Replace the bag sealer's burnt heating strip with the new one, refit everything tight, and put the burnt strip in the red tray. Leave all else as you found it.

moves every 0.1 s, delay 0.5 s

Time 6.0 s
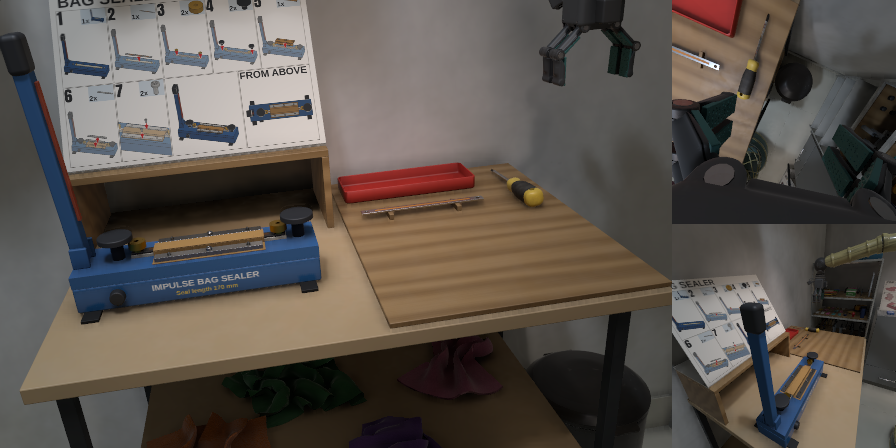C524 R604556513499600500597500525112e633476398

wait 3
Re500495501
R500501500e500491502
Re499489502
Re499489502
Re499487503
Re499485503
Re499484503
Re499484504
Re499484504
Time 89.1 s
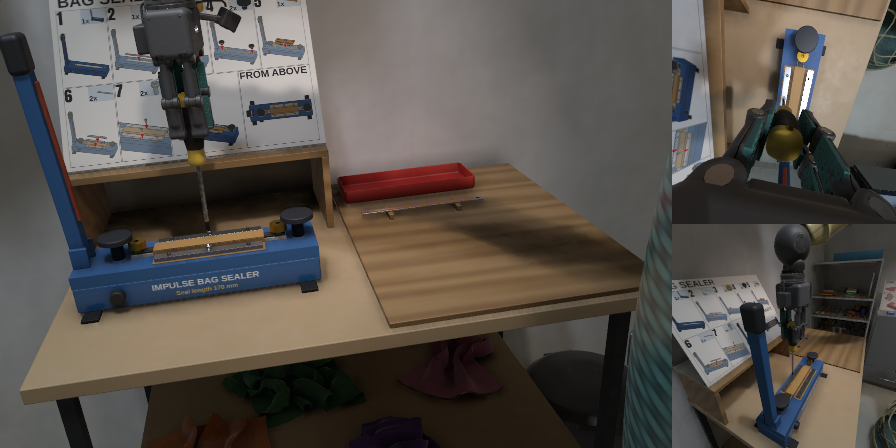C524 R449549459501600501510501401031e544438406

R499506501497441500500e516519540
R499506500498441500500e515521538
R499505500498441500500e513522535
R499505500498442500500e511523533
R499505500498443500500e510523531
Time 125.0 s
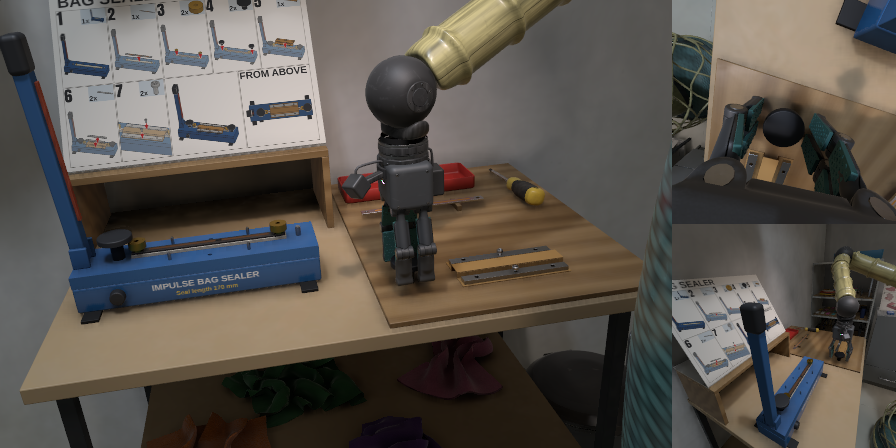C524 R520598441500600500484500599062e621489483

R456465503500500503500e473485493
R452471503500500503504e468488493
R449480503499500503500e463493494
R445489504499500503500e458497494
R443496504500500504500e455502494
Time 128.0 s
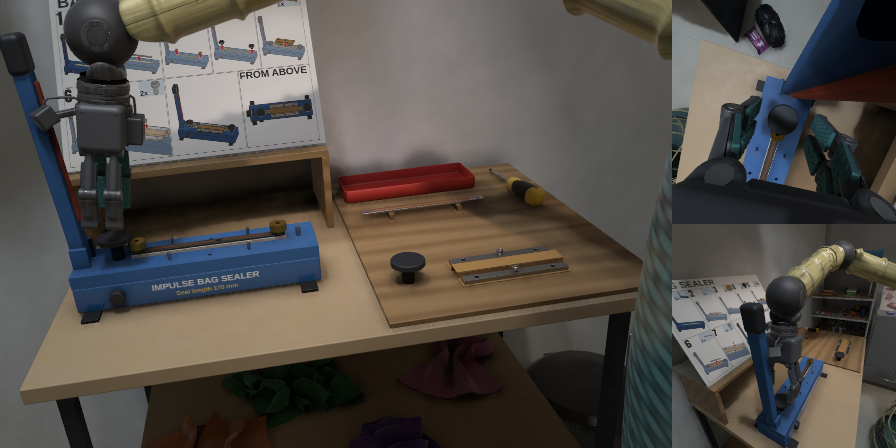C524 R419575447482598497484500599066e547493462

hold
hold
R500500500500500500460
R500500499500500500460
R500500499500500500460
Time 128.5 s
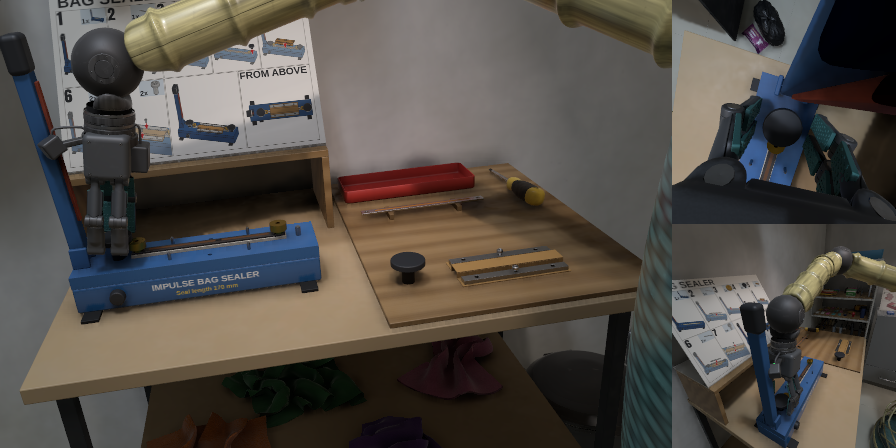C524 R419584448481598497485500599066e545497463

R500500500500500500460
R500500500500500500490
R500500500500500500490
R500500500500500500490
hold
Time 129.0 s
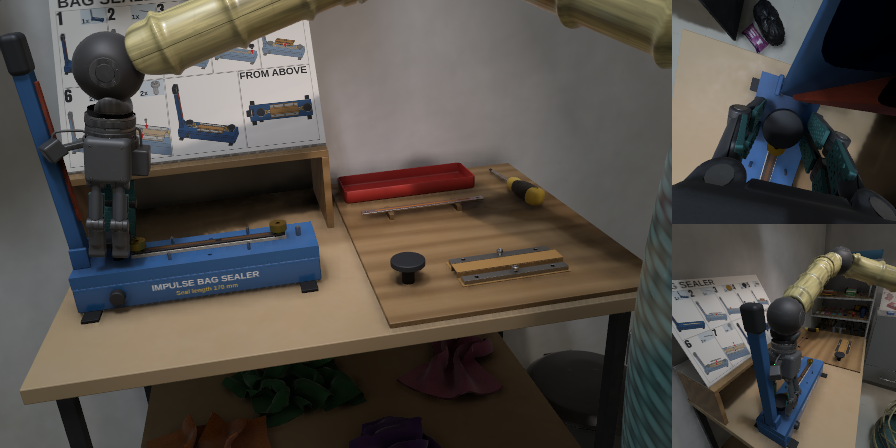C524 R419585447481598497484500599046e545497463

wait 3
R500499500
R500498500
R500497500
R500495500
R500494500
hold
R500499500
R500500500
hold
hold
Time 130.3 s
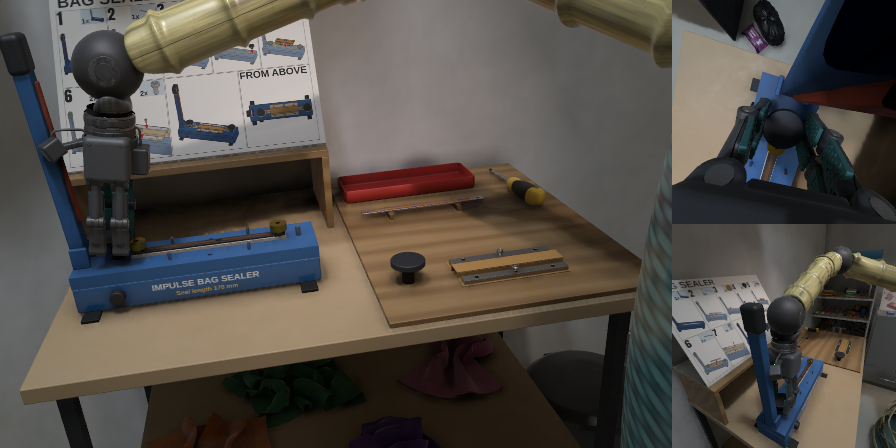C524 R419584447481598497484500599045e545497463

R500496500
R500490500
R502482500
R507477501e510490502
R519478505
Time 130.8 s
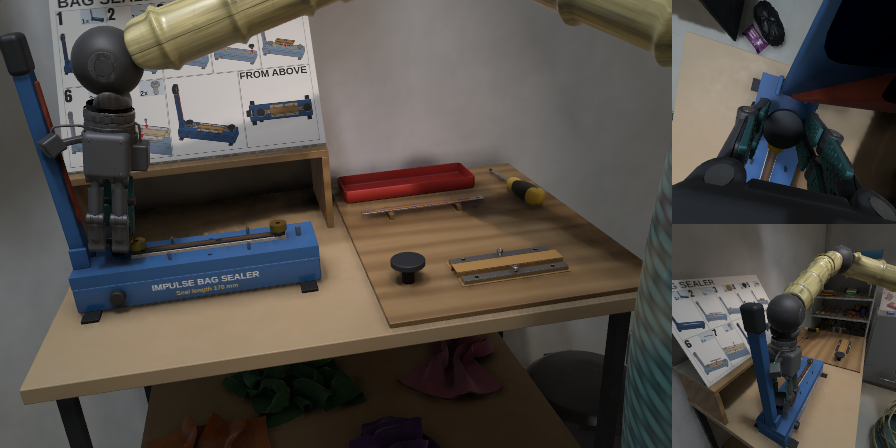C524 R419583448481598497484500599045e545496463

R532484509
R545489513e543488519
R554496516e551492522
R558499518e555493521
R559500517e556495519
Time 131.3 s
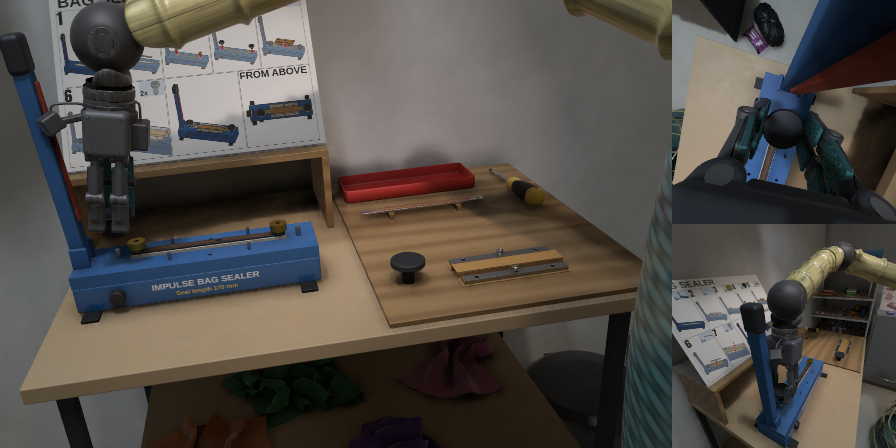C524 R421575448481598497484500599045e548493463

R558500516e556498517
R558501517e557499514
R558501518e557501512
R558500517e558504510
R556505516e555507508
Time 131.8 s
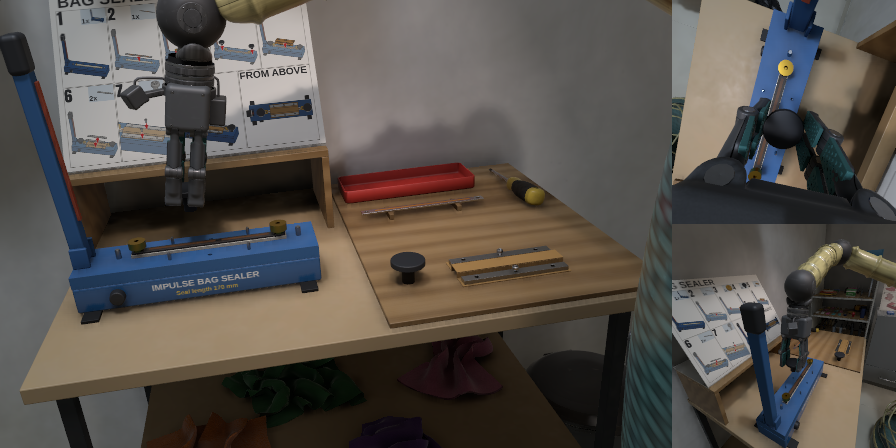C524 R448571456480598497485499599045e572487473

R553511515e553512507
R548520514
R545528514
R542532513
R539533511e536522503
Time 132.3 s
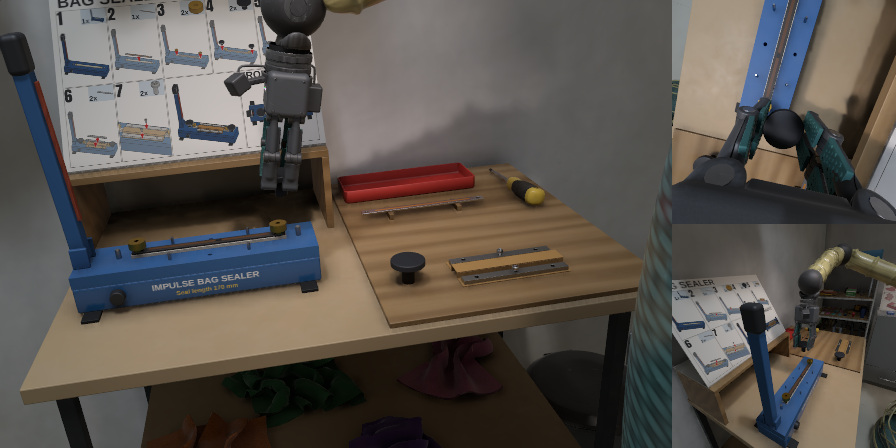C524 R480572466480598497484500599045e604487481

R532531509e530522503
R525527507
R514520503
R505514500
R501509500
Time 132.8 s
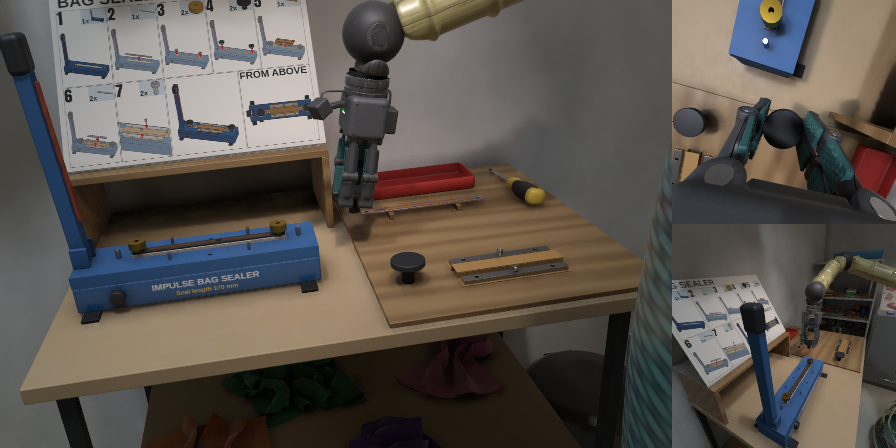C524 R505585474481598497484500599045e630495484

R500505500
R500503500
hold
hold
R500503500500500499517
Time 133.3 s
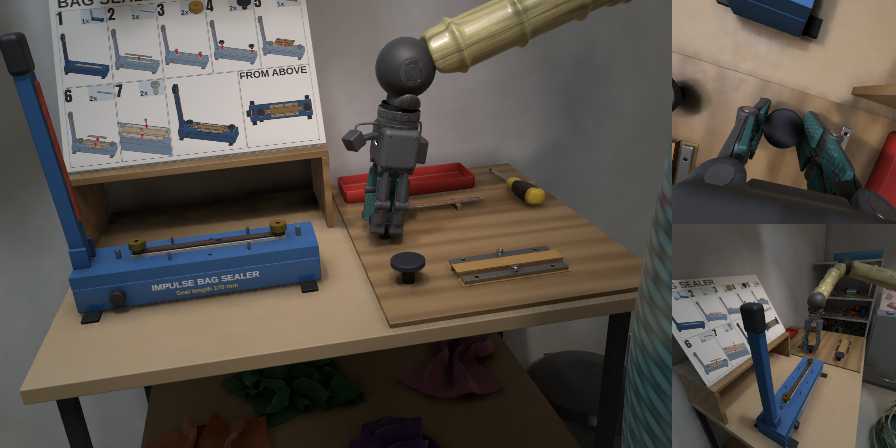C524 R515597476481598497484500599045e639502485

hold
R499501500
hold
R499497499
R500494500
R498487499500502500500
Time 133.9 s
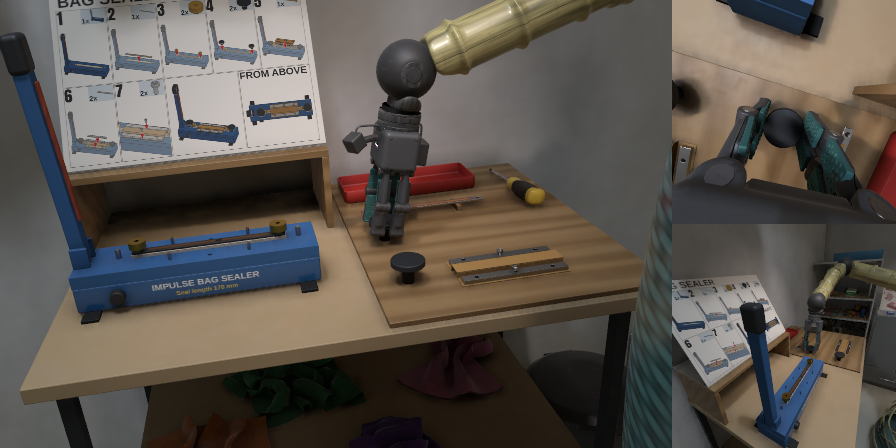C524 R515598476481598497484500599050e639503485

R495480498500504500500e499493498
R487474495499509499500e489488498
R477469492497517498500e477481498
R467466490496524498500e466475496
R461466488496528497500e458471494
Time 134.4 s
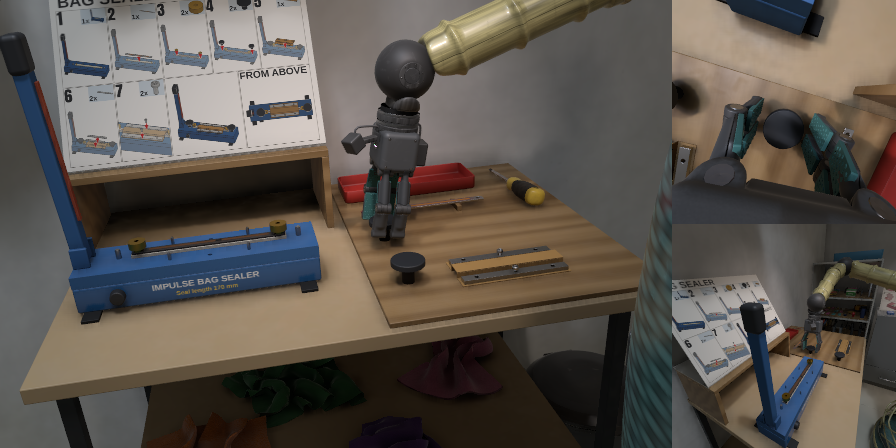C524 R515597477482598497484500599062e639502485

R458470486496531496500e452471492
R454476486496534497500
R451485485496536497500
R449493484496538497500e440479485
R447498484496540497500e438484483
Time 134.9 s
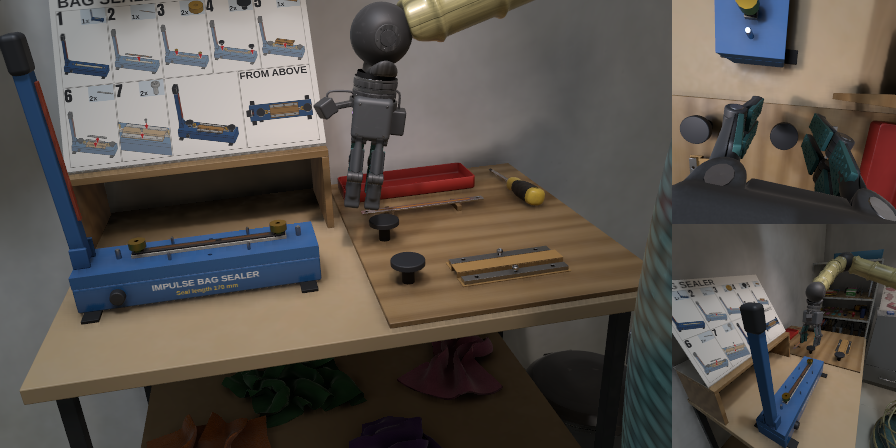C524 R505582474483599498510504599062e630493484

R446500484497541497500e437486480
R446500483498541497500e438488476
R447500483498540497500e439490473
R447500484498540498500e441493470
R447500484499540498500e442496468
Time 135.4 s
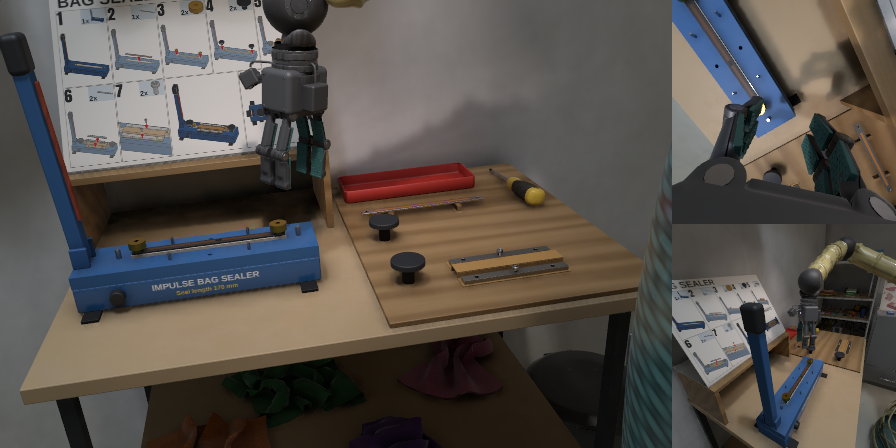C524 R479571465489599499570508571062e600479477

R449502484500539498500e444500467
R453504486501536498500e449504469
R462505489501529498476e459507474
R474506493500520499500
R487505496500511500500
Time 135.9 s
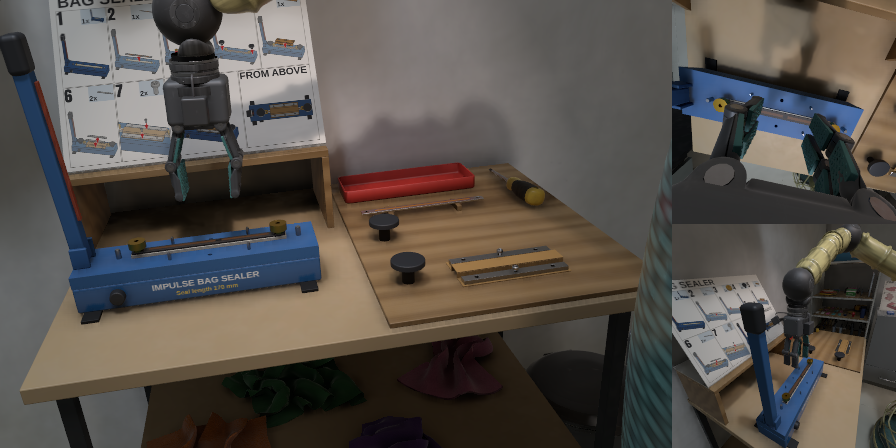C524 R449571456496600499600504501062e565473462

R496502499
hold
hold
hold
hold
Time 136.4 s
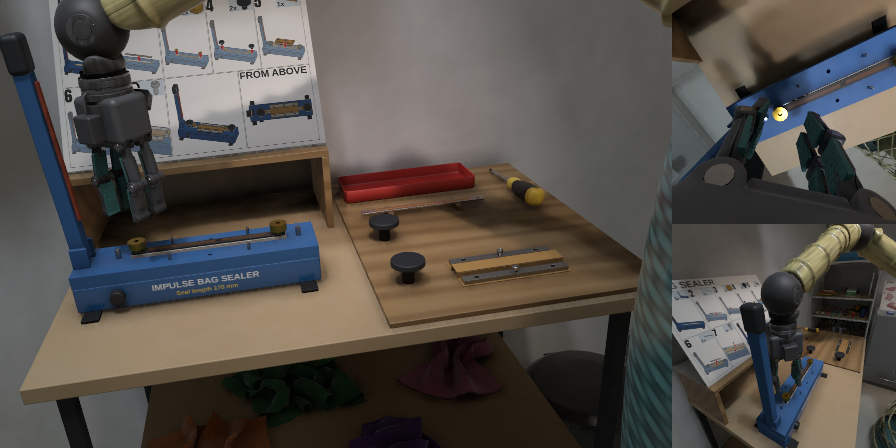C524 R427574449501600499583499444038e540475447

R501499501
hold
hold
hold
R500504500500500500497
R501509500
